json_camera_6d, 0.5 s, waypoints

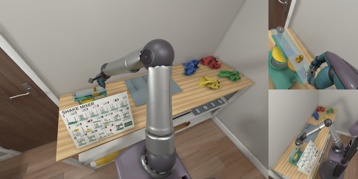R -234 -28 812, 0 66 75, -67 -56 49, 20, tips 15 30 124, 24 64 125, 6 65 125, -11 43 56, -22 41 51. Base. Camera 832, 0 -66 -75
{"arm": {"position": [-0.234, -0.028, 0.812], "rotation": [-0.743, 0.502, -0.442, -0.669, -0.561, 0.488], "gripper": 0.020, "thumb": [0.015, 0.030, 0.124], "index": [0.024, 0.064, 0.125], "middle": [0.006, 0.065, 0.125], "ring": [-0.011, 0.043, 0.056], "little": [-0.022, 0.041, 0.051]}, "base": [0.000, 0.000, 0.000]}

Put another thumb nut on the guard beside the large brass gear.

{"arm": {"position": [-0.234, -0.023, 0.819], "rotation": [-0.743, 0.506, -0.438, -0.669, -0.564, 0.484], "gripper": 0.005, "thumb": [0.016, 0.043, 0.120], "index": [0.023, 0.057, 0.123], "middle": [0.006, 0.059, 0.123], "ring": [-0.011, 0.043, 0.056], "little": [-0.021, 0.041, 0.051]}, "base": [0.000, 0.000, 0.000]}
